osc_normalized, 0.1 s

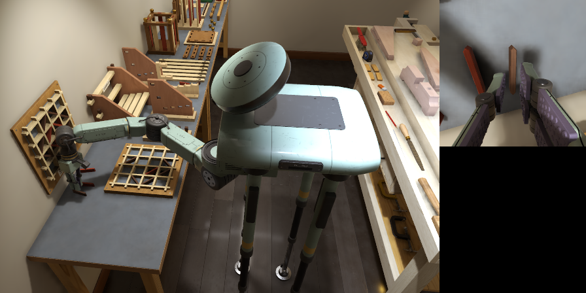R 854 -25 59, 4 16 -99, 22 96 16, 17. Base. Camera 129 834 1133, 9 -73 -68, -99 -11 -1

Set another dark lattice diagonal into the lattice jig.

[0.006, 0.014, -0.057, -0.056, 0.008, 0.002, 0.71, 0.000, 0.000, 0.000]
